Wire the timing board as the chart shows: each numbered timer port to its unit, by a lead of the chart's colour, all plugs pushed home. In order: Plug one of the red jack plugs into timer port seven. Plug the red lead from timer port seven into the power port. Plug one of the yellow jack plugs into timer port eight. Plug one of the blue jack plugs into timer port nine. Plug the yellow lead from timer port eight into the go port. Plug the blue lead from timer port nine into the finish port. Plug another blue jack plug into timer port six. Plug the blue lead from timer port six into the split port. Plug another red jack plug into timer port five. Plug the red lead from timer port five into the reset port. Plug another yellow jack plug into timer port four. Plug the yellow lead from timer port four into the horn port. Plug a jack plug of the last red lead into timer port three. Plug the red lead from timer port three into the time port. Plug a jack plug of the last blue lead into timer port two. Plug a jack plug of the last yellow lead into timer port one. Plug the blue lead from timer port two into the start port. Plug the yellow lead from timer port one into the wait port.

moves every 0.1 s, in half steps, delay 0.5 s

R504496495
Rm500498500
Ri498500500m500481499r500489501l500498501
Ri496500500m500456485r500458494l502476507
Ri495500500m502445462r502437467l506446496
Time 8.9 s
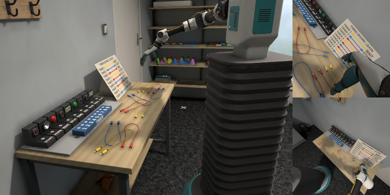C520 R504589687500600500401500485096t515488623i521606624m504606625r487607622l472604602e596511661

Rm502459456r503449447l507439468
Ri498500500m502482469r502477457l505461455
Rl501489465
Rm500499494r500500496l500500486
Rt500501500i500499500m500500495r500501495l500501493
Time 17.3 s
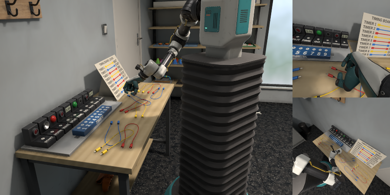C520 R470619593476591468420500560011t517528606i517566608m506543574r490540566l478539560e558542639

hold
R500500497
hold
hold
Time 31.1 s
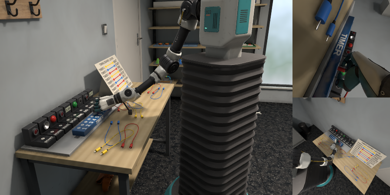C520 R422630570424542550443497418012t517528606i518566608m506544572r490541561l478540556e534570595

R508478494
Rr500499501l500499501
Rr500499501
hold
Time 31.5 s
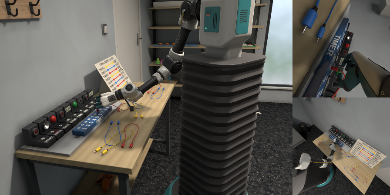C520 R426623568424542550444497418012t517528606i517566608m506543574r490541564l478540558e540571597

R500494497
R504486495
R508476494
R522466486
R536460475
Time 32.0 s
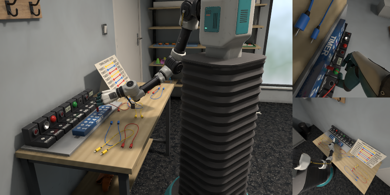C520 R426620567424542550443497418012t517528606i517566608m506543574r490540566l478539559e541571597

R553462464
R558470461
R546480467
R530486477
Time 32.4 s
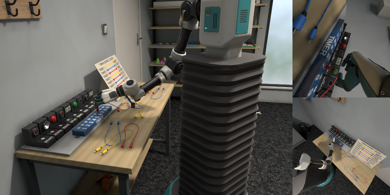C520 R427617566424542550443497418012t517528606i517566608m506543574r490540566l478539560e544572597

R514492489
R505496496
hold
hold
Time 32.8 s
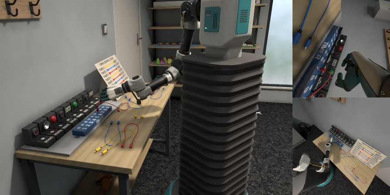C520 R438611559424542550443497418012t517528606i517566608m506543574r490540566l478539560e554574595

hold
hold
R500498497
hold
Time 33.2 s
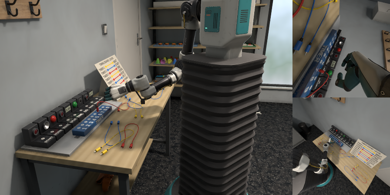C520 R441609557424542550443497418012t517528606i517566608m506543574r490540566l478539560e556575594

R500498497
R500498497
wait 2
Rt500500501i500501502
Rt500494509i498508511
Rt500480517i497523517
Rt499468516i498531513
Rt499469508i500526505
Rt498480500i501514499
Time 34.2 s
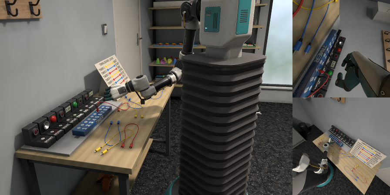C520 R441610557424542550443497418012t517528606i517566608m506543574r490540566l478539560e556575593

Rt499490498i501507499
Rt499496499
hold
hold
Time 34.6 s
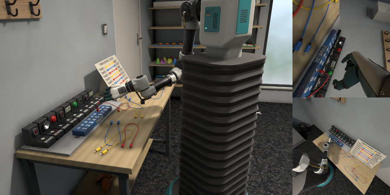C520 R441610557424542550443497418052t517502625i514595625m506543574r490540566l478539560e556575593

R502500503498502497500t500513501i500489501
R503500510494504495500t499514501i499488501
R506500521488508491500t500513500i500487500
R508502530483510488500t500511500i500489500
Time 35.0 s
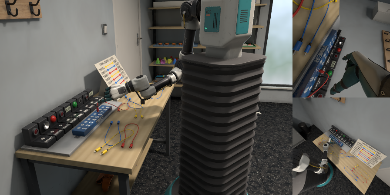C520 R441610557424542550443497418071t516488623i515604624m506543574r490540566l478539560e556575593

R511506537479512483500t500513500i500488500
R513508543477514480500t500514500i500488500
R513508546476516478500t500511500i500489500
R513508546474516479500t500510500i500488500
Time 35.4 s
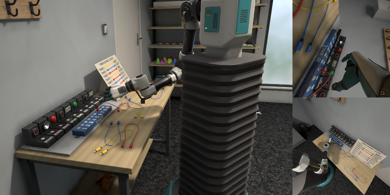C520 R442610559427546550441495419053t515500624i515593626m506543574r490540566l478539560e556575594

R513506546474516479500t500509500i500495500
R513508546476516478500t500507500i500494500
R511508547477516480500t501506499i501489498m500500499r500500499l501500499
R511508547475516481500t500502500i500497500m499500500r500501500l501500500
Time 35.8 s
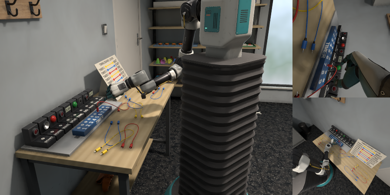C520 R444613568439563548433491426031t515515624i515578625m506543574r490540566l478539560e556572601

R511508547474516479500t500510497i501490497m500500499r500500499l500500499
R511508547476516478500t499500501i499504501m500500501r500500501l500500501
R511510547476516478500
R512510549474516479500
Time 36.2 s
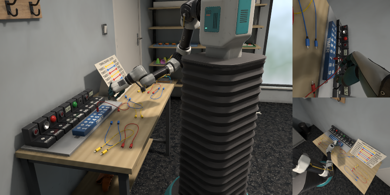C520 R447616578455580540424489436016t515525624i515569626m506543574r490540566l478539560e554566614

R512510549475516481500t500498500
R511510547477514480500
R511512544477514480500
R509516541478514481500
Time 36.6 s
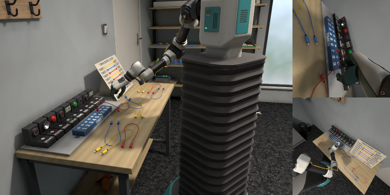C520 R451619589475593526414491449011t515528624i515565625m506543574r490540566l479539560e547550631

R507520532483510485500
R507520522488508491500
R504518512494504495500
R504514505
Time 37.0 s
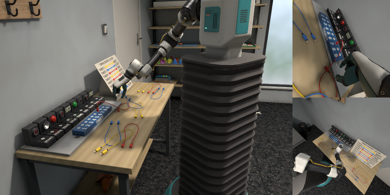C520 R454623599491599510408496460014t515526624i515567626m506543575r490540566l479539560e540535640

hold
hold
R500498497
hold
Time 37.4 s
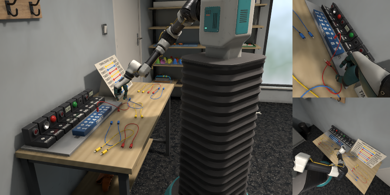C520 R456628604500600500406500466014t515526624i515567626m506543575r490540566l479539560e540535640

hold
R499506496500502500500
R497518490
R497530482
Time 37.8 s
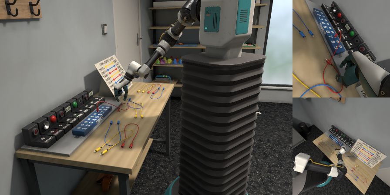C520 R456629605500600500406500466014t515526624i515567626m506543575r490540566l479539560e540536640

R496538478
R495534474
R494524472502502499500
R492514473
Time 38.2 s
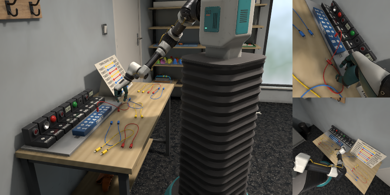C520 R455631604500600500406500467014t515526624i515567626m506543575r490540566l479539560e541540637

R493508475500500500500
R497506480
R498504484
hold
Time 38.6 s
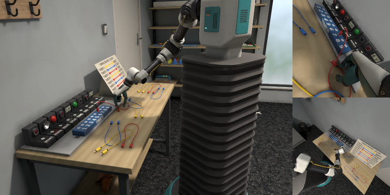C520 R454638600500600500406500467014t515526624i515567626m506543575r490540566l479539560e544549631

hold
hold
Rt500505500i500494500
hold
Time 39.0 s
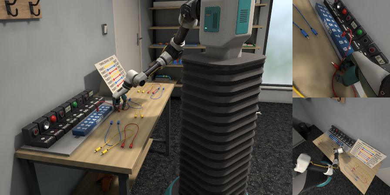C520 R453641595500600500405500468014t515526624i515567626m506543575r490540566l479539560e544556625

Rt500505500i500493500
Rt500504500i501493500
Rt500504500i501493500
Rt500504500i501493500
R500498497t500504500i500496499
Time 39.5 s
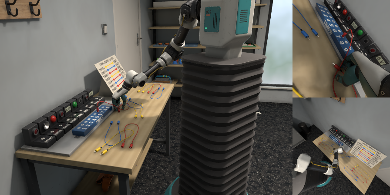C520 R453641595500600500405500468011t515529624i515565626m506543575r490540566l479539560e544556624

Rt501505499i501492498m500500499r500500499l500500499
Rt501510497i502488496m500500497r500500497l501500497
Rt501511497i502487496
Rt501509498i502489497m500500497r500500497l501501497
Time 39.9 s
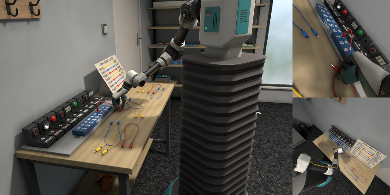C520 R453641595500600500405500468003t515533624i516558626m506543575r490540566l479539560e544556624

Rm500500497r500500497l501500497
Rt501510497i502488496m500500497
Rt501512497i502487496m500500497r500500497l500500498
Rm500500497r500501497l500500498
